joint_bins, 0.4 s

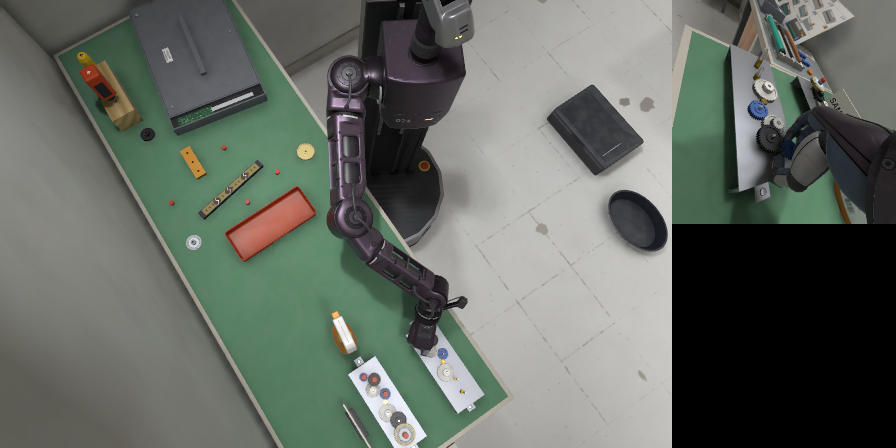R joints 81 8 -106 62 51 -62 84, 637 -1 895, 0 0 -100, 98 -21 0, 9, tips 15 23 91, 15 53 91, 5 37 57, -8 35 51, -18 34 46. Torso joints 703. Base. Camera 665 -222 2234, -25 1 -97, 6 100 0

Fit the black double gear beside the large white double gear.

143 154 133 174 130 115 128 97 126 121 129 126 140 128 128 128 131 128 127 130 129 127 130 128 128 128 128
